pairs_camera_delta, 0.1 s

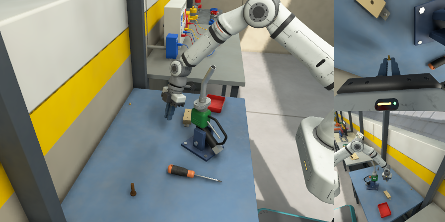R 7 24 1146, -22 88 42, 55 47 -69, 10. Base. Camera 744, 0 -84 -55

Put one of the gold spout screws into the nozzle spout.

position x=+36 y=-38 z=-9 rotation rx=-6.8 ry=-8.8 rz=+5.2 grip=-3 | base forward=+0 left=+0 turn_left=+0.0
